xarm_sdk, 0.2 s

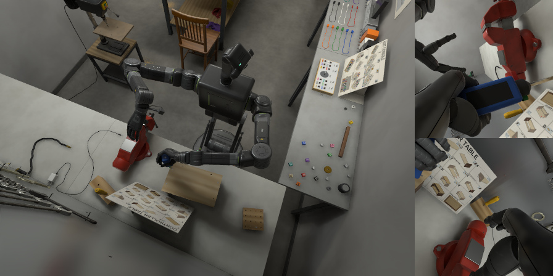R 399 -329 333, 0 -17 -99, 100 0 0, 96, tips 15 -12 123, 21 105 124, 4 106 125, -13 107 121, -28 104 102. L 510 -145 299, 71 -49 -50, 56 83 -2, 4, tips 11 -35 122, 20 -61 123, 5 -46 122, -12 -54 120, -28 -55 109. Base. Camera 710 220 1380, -37 -17 -91, -41 91 -1
right.set_servo_cartesian([399.5, -329.0, 333.1, 179.9, 9.9, 90.0])
right.set_gripper_position(850)
right.move_thumb(15.2, -12.0, 122.9)
right.move_index(21.0, 105.4, 124.3)
right.move_middle(3.8, 106.0, 125.0)
right.move_ring(-12.9, 107.1, 121.5)
right.move_little(-27.6, 103.9, 102.5)
left.set_servo_cartesian([510.4, -144.7, 298.8, -178.3, 59.8, 147.1])
left.set_gripper_position(38)
left.move_thumb(11.4, -34.5, 122.2)
left.move_index(19.9, -61.2, 123.3)
left.move_middle(5.1, -46.4, 121.9)
left.move_ring(-12.5, -53.8, 120.1)
left.move_little(-28.0, -55.4, 109.3)
base.move(0.0, 0.0, 0.0)

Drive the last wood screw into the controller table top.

right.set_servo_cartesian([401.9, -329.4, 332.1, 180.0, 9.9, 90.0])
right.set_gripper_position(847)
right.move_thumb(15.5, -12.3, 123.3)
right.move_index(21.1, 105.6, 124.3)
right.move_middle(3.9, 106.2, 125.0)
right.move_ring(-12.8, 106.7, 121.8)
right.move_little(-27.7, 104.9, 102.2)
left.set_servo_cartesian([508.5, -143.8, 302.6, -178.7, 59.3, 145.1])
left.set_gripper_position(0)
left.move_thumb(18.0, -58.0, 113.7)
left.move_index(20.4, -50.8, 120.8)
left.move_middle(4.1, -45.5, 121.5)
left.move_ring(-12.5, -52.8, 120.1)
left.move_little(-28.0, -55.3, 109.3)
base.move(-0.2, 0.1, 0.0)
